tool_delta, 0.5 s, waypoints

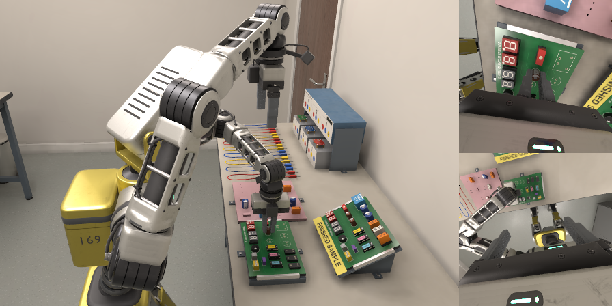R 89 317 822, 0 100 0, 12 0 -99, 110. L 131 754 945, 0 100 0, 100 0 8, 14. Base. Camera 793, 0 46 89, 100 -1 0

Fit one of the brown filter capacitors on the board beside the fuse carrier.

R500500500 L501499514500500500486
